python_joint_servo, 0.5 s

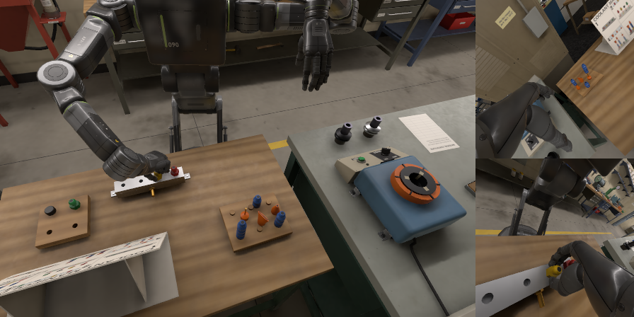R joints 78 22 -97 63 -60 88 68, 442 -104 896, -1 -1 -100, -86 51 1, 18, tips 9 31 123, 24 62 124, 8 66 125, -10 43 55, -22 42 51. L joints 105 86 -65 128 91 -93 41, 334 350 1223, 0 0 -100, -100 0 0, 96, tips 15 12 123, 21 -106 124, 4 -106 125, -13 -107 122, -28 -104 102. Torso joints 361. Base. Camera 967 98 1640, -62 9 -78, 7 100 6
right.servo_j([1.361, 0.379, -1.695, 1.103, -1.043, 1.536, 1.187])
right.gripper.move(0.018)
right.move_thumb(0.009, 0.031, 0.123)
right.move_index(0.024, 0.062, 0.124)
right.move_middle(0.008, 0.066, 0.125)
right.move_ring(-0.010, 0.043, 0.055)
right.move_little(-0.022, 0.042, 0.051)
left.servo_j([1.840, 1.504, -1.141, 2.227, 1.583, -1.626, 0.717])
left.gripper.move(0.096)
left.move_thumb(0.015, 0.012, 0.123)
left.move_index(0.021, -0.106, 0.124)
left.move_middle(0.004, -0.106, 0.125)
left.move_ring(-0.013, -0.107, 0.122)
left.move_little(-0.028, -0.104, 0.102)
torso.move(0.361)
base.move(0.000, 0.000, 0.000)

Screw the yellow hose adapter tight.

right.servo_j([1.342, 0.456, -1.657, 1.190, -1.040, 1.403, 1.376])
right.gripper.move(0.003)
right.move_thumb(0.023, 0.053, 0.117)
right.move_index(0.022, 0.053, 0.122)
right.move_middle(0.005, 0.052, 0.120)
left.servo_j([1.838, 1.505, -1.142, 2.225, 1.582, -1.624, 0.715])
